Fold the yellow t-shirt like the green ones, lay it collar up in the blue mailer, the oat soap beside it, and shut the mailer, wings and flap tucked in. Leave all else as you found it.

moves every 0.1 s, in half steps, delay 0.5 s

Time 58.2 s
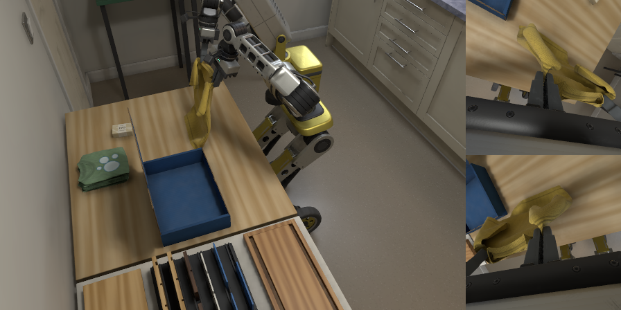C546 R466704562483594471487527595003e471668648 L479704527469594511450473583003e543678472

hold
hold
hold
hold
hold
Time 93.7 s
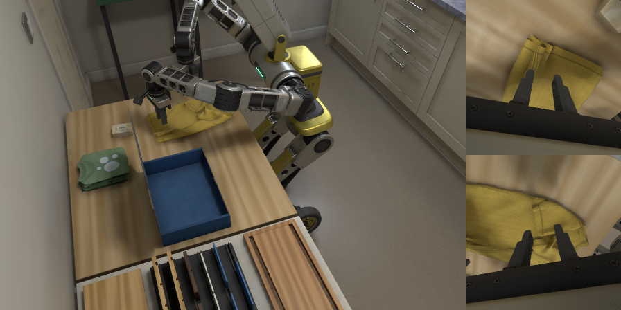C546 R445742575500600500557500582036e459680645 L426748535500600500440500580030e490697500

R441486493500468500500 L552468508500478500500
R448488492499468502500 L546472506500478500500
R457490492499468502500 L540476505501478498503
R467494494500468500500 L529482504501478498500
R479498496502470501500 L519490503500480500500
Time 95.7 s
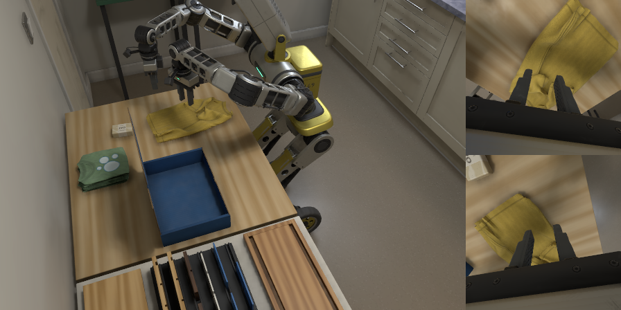C546 R415736570500600500487500599033e452690631 L450733540500600500430499572036e502685491

R488516494499490502500 L506512519500534500500
R488516494500490500500 L505512521500536500500
R488514492500490500500 L504512522500536500500e492502512
R490516493500490500497 L503512521500534500500
R492516494500490500500 L503512520500534500500
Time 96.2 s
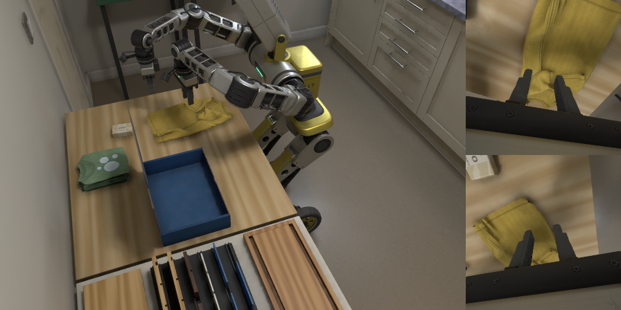C546 R411739568500600500476500597033e451692628 L451735546500600500461500592033e500687492

R494516495500490500500 L503514520500534500500
R498518495500492500500 L503516520500534500500
R498522495500494500500 L503520521500534500500
R499526493500494500500 L502528523500534500500
R500528491500494500500 L501532525500534500500
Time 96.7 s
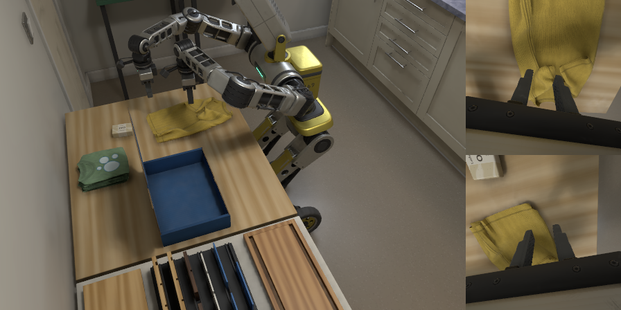C546 R409743566500600500468500595030e449696625 L452738551500600500490500600033e497689495

R503532490500496500500 L500534527500534500500
R503532490500496500500 L500536527500534500500
R501532489500494500500 L502538528500534500500
R503530490500494500500 L501536525500534500500
R502526492500496500500 L500532522500534500500
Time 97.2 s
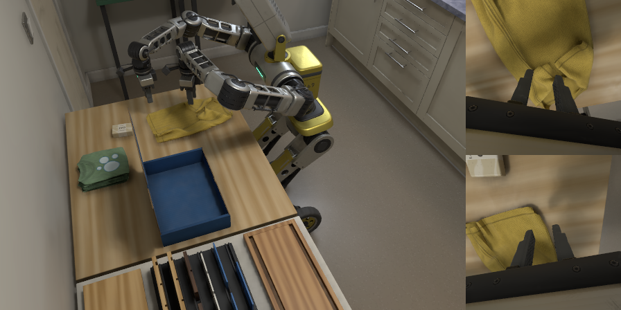C546 R408750564500600500461500592030e448699624 L453745557500600500523500597033e493693497

R501522494499496502500 L500526518502532501500
R500516496499494502500 L501520512502532501500
R501510498500494500500 L501512507500532500500
R501504498 L500506504500520500500
hold
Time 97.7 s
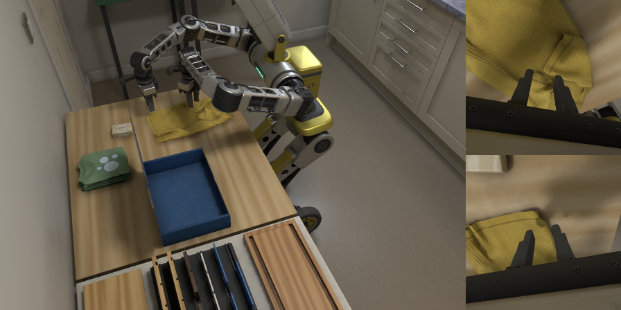C546 R409758562500600500457500590030e447703622 L453755564500600500554500584033e488699501

hold
R500500500
hold
R500504500498500499500 L500504500
R500506500496500498500 L500508500
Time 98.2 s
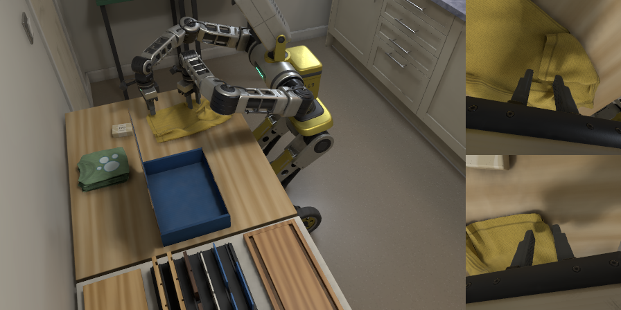C546 R409761561500600500454500589030e447704622 L453758566500600500570500571033e487702502

R500510500496500498500e498500504 L500514500
R501514498496500498500e497502501 L502518501
R499518497496500498500e496508503 L502522501
R500518500496500496500 L502522501
R500514500 L502520501
R500510500496500498500 L502516501
R500508500 L500510500
